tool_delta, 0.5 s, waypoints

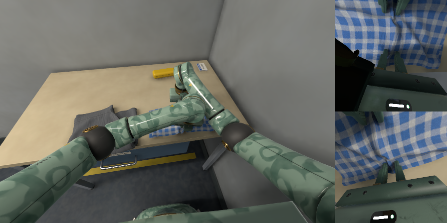R 65 505 421, 0 100 0, -100 0 -5, 20. L 81 503 316, 2 95 30, 100 0 -5, 20. Base. Head -6 52. Camera 1319, 0 78 62, 100 0 0

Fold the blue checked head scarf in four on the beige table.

R500500504500501500496 L499500504500500500496 B500500500
